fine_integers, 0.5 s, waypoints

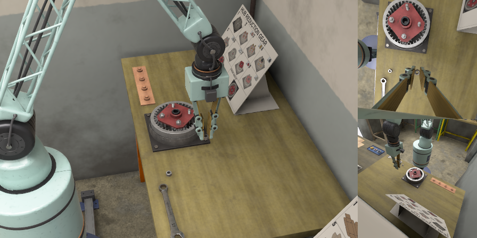R 36 -592 924, -1 -1 -100, 0 -100 1, 17. Camera -1043 -289 1938, 74 -15 -65, -21 -98 -1
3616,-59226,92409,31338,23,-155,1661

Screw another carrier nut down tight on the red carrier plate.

15921,-57960,93313,31101,4346,20,1208
